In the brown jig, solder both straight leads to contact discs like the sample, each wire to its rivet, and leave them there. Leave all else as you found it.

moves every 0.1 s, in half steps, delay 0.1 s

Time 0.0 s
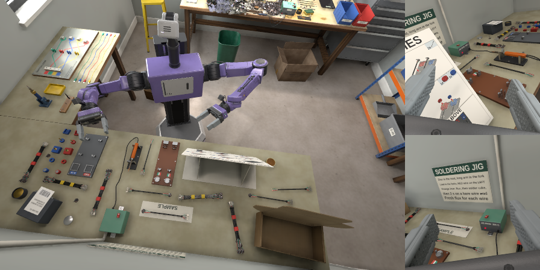C562 R388695345535507407406504465094e340744454 L510713376421515441451541577094e600707479

hold
R500496500 L500496500
R500486500e500486500 L500486500e500486500
R500468500e500470500 L500470500e500470500
R500450500e500452500 L500450500e500452500
R500434502e500438496 L500434502e500438500
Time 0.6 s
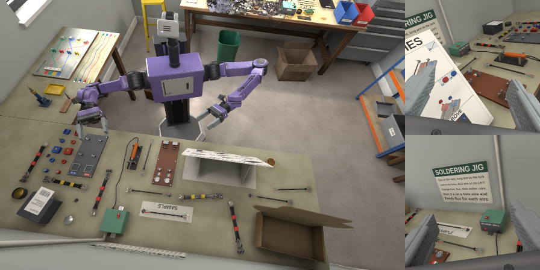C562 R388692345535507407406504465094e340741454 L510710376421515441451541577094e600704479

R500428500e498432496 L500428502e498432500
R500430500e498434496 L500430500e500434500
R500436500e500438498 L500436500e500438500
R500438500e500438500 L500436500e500438500
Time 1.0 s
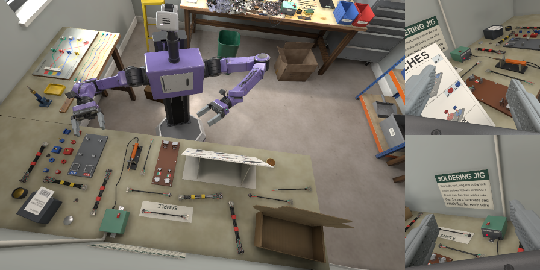C562 R388682345535507407406503465094e340731453 L510700377421515441451541577094e600694479

R500436500e500436500 L500436500e500436500
R500436500e500436500 L500436500e500436500
R500436500e500436500 L500436500e500436500
R500438500e500438500 L500438500e500438500
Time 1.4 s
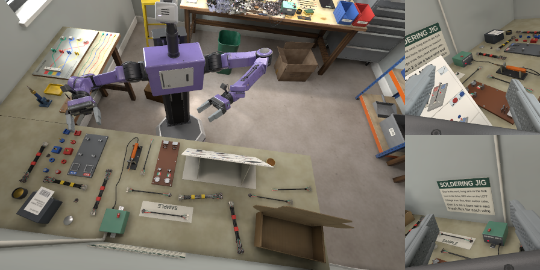C562 R388672345535507407406503465094e340722453 L510691376421515441451541577094e600685479

R500442500e500440502 L500442500e500440500
R500450500e502446506 L500452500e502446500
R500466500e503460508 L500466500e502460500
hold
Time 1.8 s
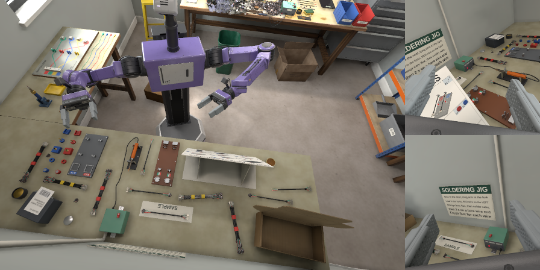C562 R388664345535507407406504465094e340713454 L510682376421515441451541577094e600676479

hold
R500498500
hold
hold
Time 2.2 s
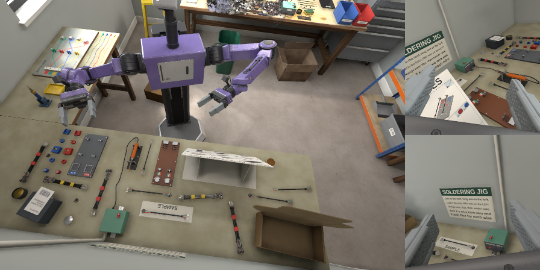C562 R388663345535507407406504465094e340712454 L510681376421515441451541577094e600675479

hold
L504496500498498502500
L510490493496496504500
L519480485495492510500
L534470476491486517500e503512510
L552462466487478521500e503520512
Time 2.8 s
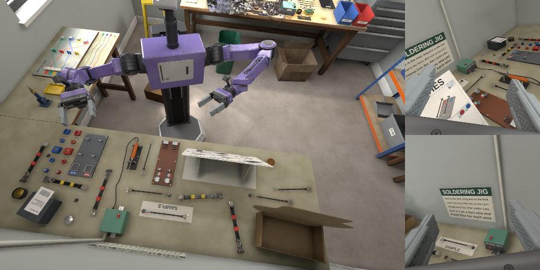C562 R388662345535507407406503465094e340712454 L511679375422512439448541575094e601676479

L575460455486468525500e505526520
L599462447486458527500e506534524
L626474439490448527500
L650492440498440524500
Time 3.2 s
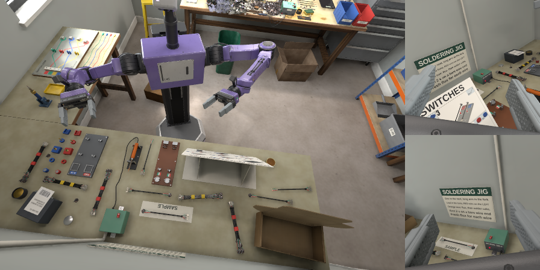C562 R388662345535507407406503465094e340712454 L522673369432498427432538563094e601680482

L672516442505434520500e504542536
L687544451517432513500e501540544
L692576467529432508500
L687606485542438503500
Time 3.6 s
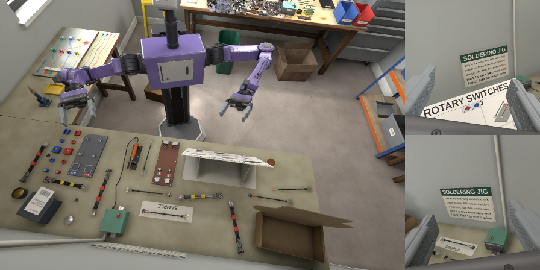C562 R388662345535507407406503465094e340712454 L547675360460494409412529537094e602687488

L673630508552448500500
Re500502500 L653646532560460498500e492536555
L624654552564474500500e490532553
L593652570566488501500e490522555
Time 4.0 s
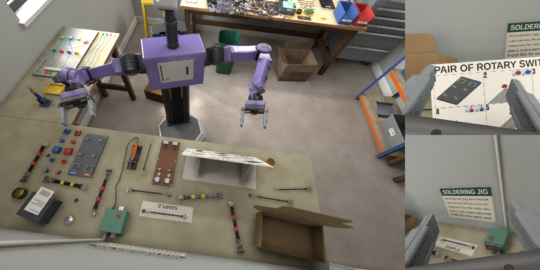C562 R388662345535507407406503465094e340712454 L573694360486518403404521518094e601693496

L564638580562500504500e487518551
L538618586557512506500e487514549
L516598583547518509500e487512545
L501576578537522511500e487510541
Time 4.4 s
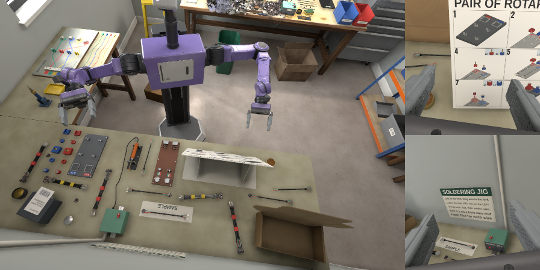C562 R388662345535507407406503465094e340712454 L584714372486548413403513522094e599695504

L493556569529524512500e490502533
L490538557521522511500
L491526543515518509500
L494514526
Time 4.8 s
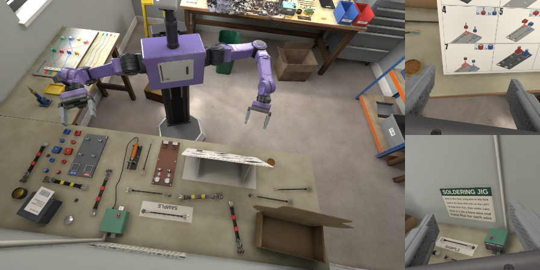C562 R388663345535507407406503465094e340713454 L583723382474559423406503534094e597696508

L495506514504506504500
hold
hold
hold
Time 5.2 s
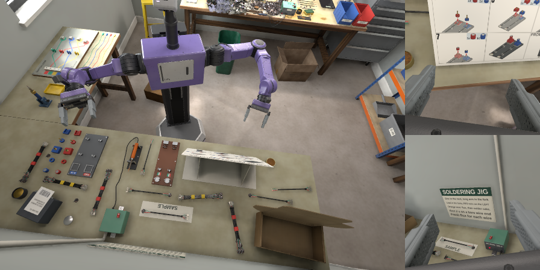C562 R388662345535507407406503465094e340713454 L582724385470560426407500538094e597696509

R496502500
R474518502504504502500
R446536502510510503464
R414560504517518507500 L500500500
R388578504521522507500
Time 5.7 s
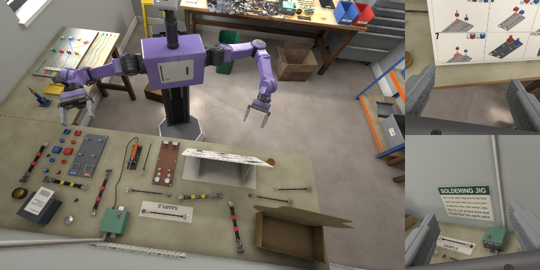C562 R384665345533509406405503468062e340715456 L582724385470560426407500538094e597696509

R374590505525524508500e512520555
R366596505527526508500e512514555
R364600505526526506500e512508553
R364602507526526506500
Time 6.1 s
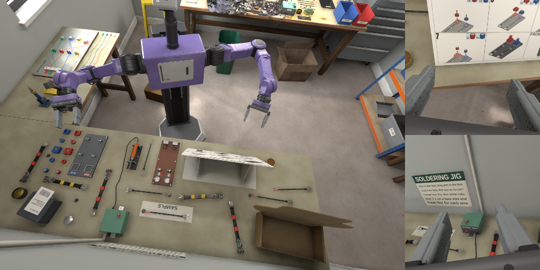C562 R366678346520522405402503480058e342718464 L582724385470560426407500538094e597696509

R366604507526526504500
R368606509528526504500
R370608509528526502500
R370608509526526502500
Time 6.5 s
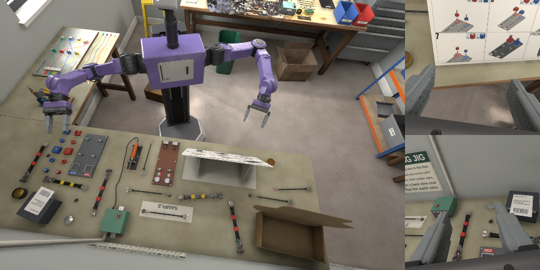C562 R346694347507535407400502493058e344718470 L582724385470560426407500538094e597695509

R372610509526526502500
R374612509526526502500
R376612509526526500500
R378614510526526498500
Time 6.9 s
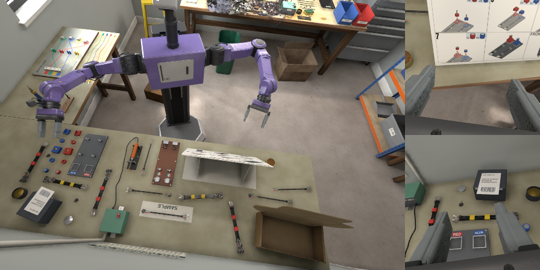C562 R327710348495547412400502506058e344717472 L582724385470560426407500538094e597695509

R378614510524524498500
R380616510524524498500
R382614510524524498500
R388612510522524496500
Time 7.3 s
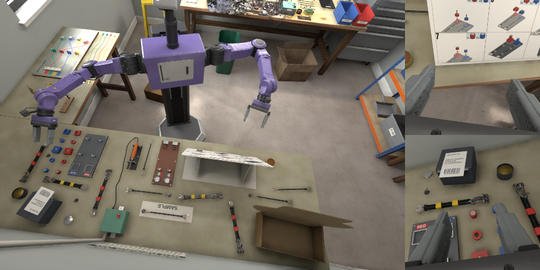C562 R309727349485558420402501519058e343716470 L582724385470560426407500538094e597695509

R401608511520522497500
R416602510518518497500
R440590506
R462574503508508499500
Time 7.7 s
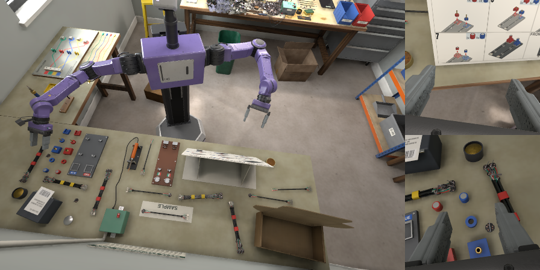C562 R294744351478566428404500529058e341714465 L582724385470560426407500538094e597695509

R480552501
hold
hold
hold
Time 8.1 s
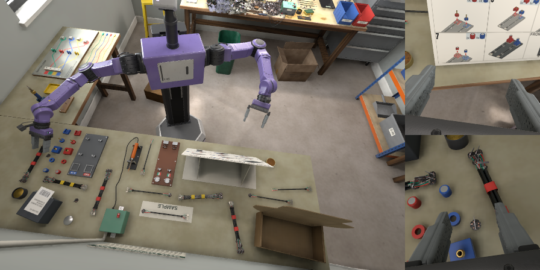C562 R290752351477568431405500532058e341715464 L582724385470560426407500538094e597695509

hold
R500516494
R499534486500502500462
R499552480
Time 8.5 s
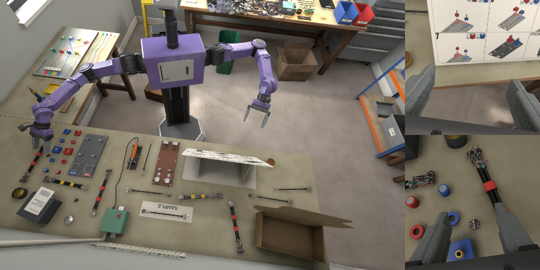C562 R290753350477568431405500532058e341715463 L582724385470560426407500538094e597695509

R498560478
R499554484
R499544492
R500528498
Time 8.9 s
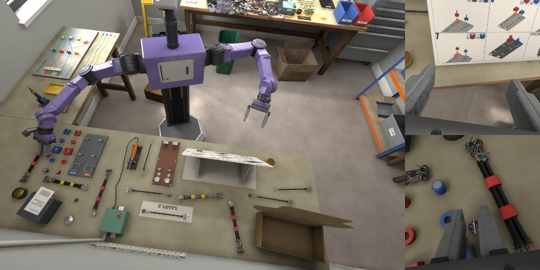C562 R290762348476568431405500533020e342717460 L582724385470560426407500538094e597695509

hold
R500506500
hold
hold
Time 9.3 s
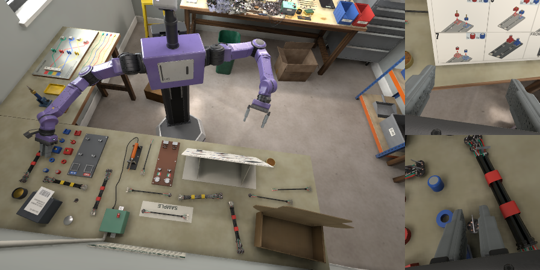C562 R290764348476568431405500533020e342717460 L582724385470560426407500538094e597695509

hold
R500500500500500500480
hold
hold
hold
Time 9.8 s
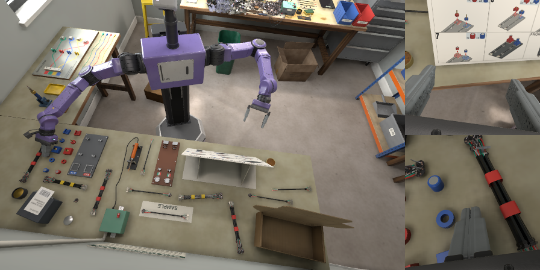C562 R290764348476568431405500533000e342717460 L582724385470560426407500538094e597695509

R500498500
R502486500
R504470500500498500500
R518454495500494500500
R535444488500488500500
R568444475500480500500
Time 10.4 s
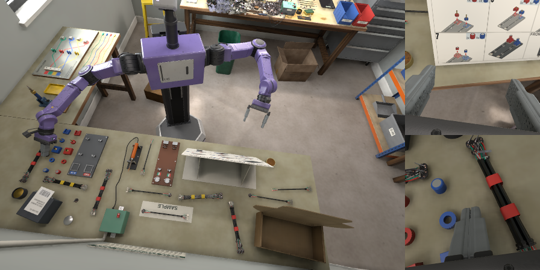C562 R291760347477568431405500531000e341716460 L582724385470560426407500538094e597695509

R598450465500470500500
R625456457500462500500
R641460456500456500500
R651462458500454500500
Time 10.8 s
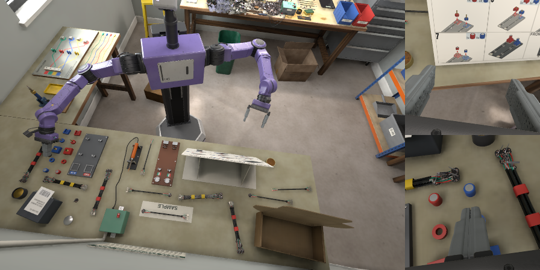C562 R305752342487568428401500517000e341714461 L582724385470560426407500538094e597695509

R656464459500452500500
R658466463500452498500
R660468465500452498500
R660468469500452498500
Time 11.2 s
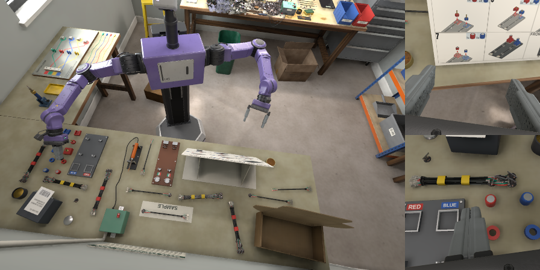C562 R328747336505568427400499493000e340712458 L582724385470560426407500538094e597695509

R661472473500452500500
R661472477500452500500
R663474479500452500500
R663478483500454498500
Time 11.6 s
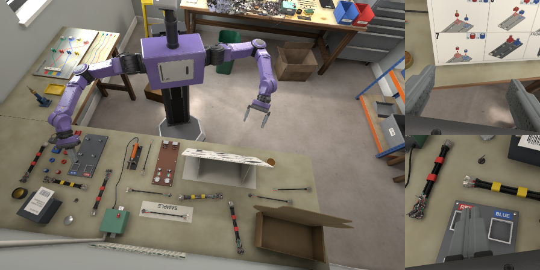C562 R352742332522568430405499469000e339709453 L582724385470560426407500538094e597695509

R663480485500454498500
R661484487500454498500
R661486487500452500500
R661490487500452500500
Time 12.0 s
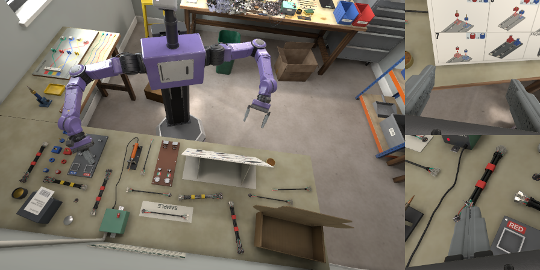C562 R376739329538568438415500448000e339703445 L582724385470560426407500538094e597695509

R661492487500450500500
R661496485500450500500
R659498483500450500500
R657504479500450500500
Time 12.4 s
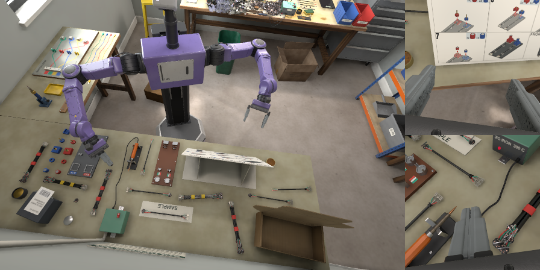C562 R400738327553568450431500428000e341688430 L582724385470560426407500538094e597695509

R655508475500448498500
R654514471500448498500
R654518465500446498500
R650522464500446498500
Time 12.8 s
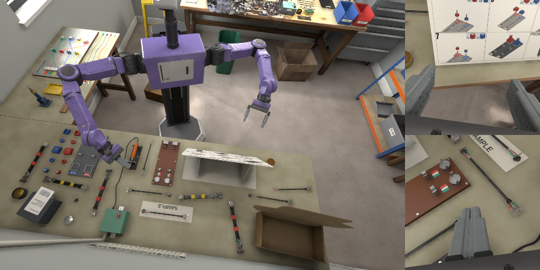C562 R423739324564569465452500412000e353677412 L582724385470560426407500538094e597695509

R644524462500448498500
R628532465498452498500
R608538468498460496500
R577546477498472498500
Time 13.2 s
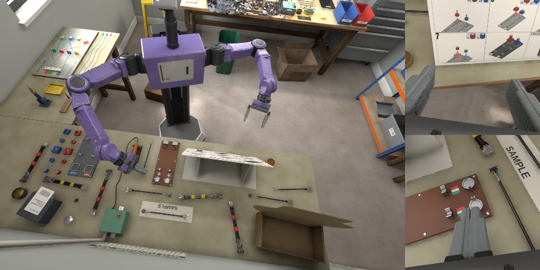C562 R444743318571569484477500403000e369680396 L582725385470560426407500538094e597695509

R549546485500482498500
R524536492
hold
R502510498
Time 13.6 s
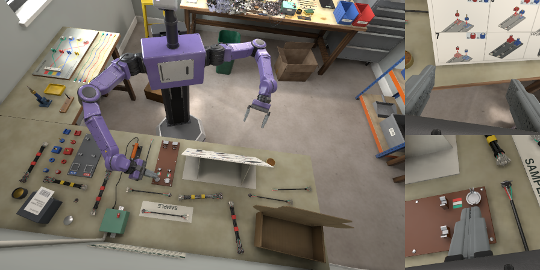C562 R452750316572568491488500401000e376685391 L582725385470560426407500538094e597695509

hold
hold
hold
R502512500
R504524500
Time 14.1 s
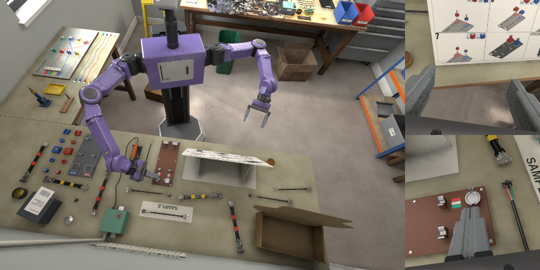C562 R452751316573568491488500401000e376685391 L582725385470560426407500538094e597695509

R504536500
R504540500
R502534498
R500528500
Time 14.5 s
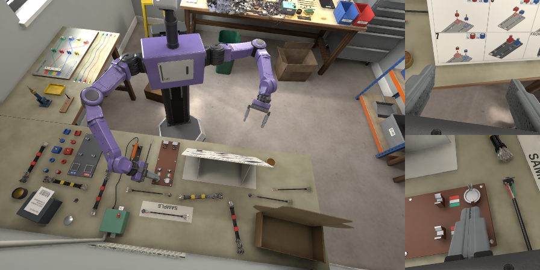C562 R452755316573568491488500401000e378688390 L582724385470560426407500538094e597695509

R500518500
hold
hold
hold
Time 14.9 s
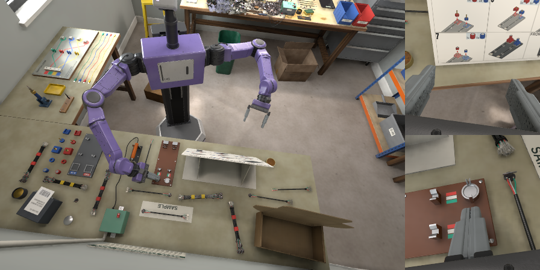C562 R452758316573568491488500401000e378689390 L582724385470560426407500538094e597695509

hold
R500500500500498500514
hold
hold
hold
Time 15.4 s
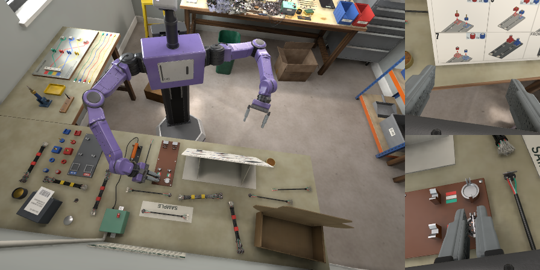C562 R453758316573568492488500401014e378689390 L582724385470560426407500538094e597695509

R500492500
R500478500
R499462508500498500500
R495450520500494500500
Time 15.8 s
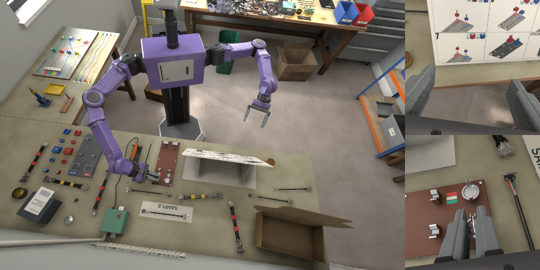C562 R453756315573568492489500401014e378688390 L582725385470560426407500538094e597695509

R491446545500484502500
R485446571500472504500
R478450594499462508540
R473456610499454510540
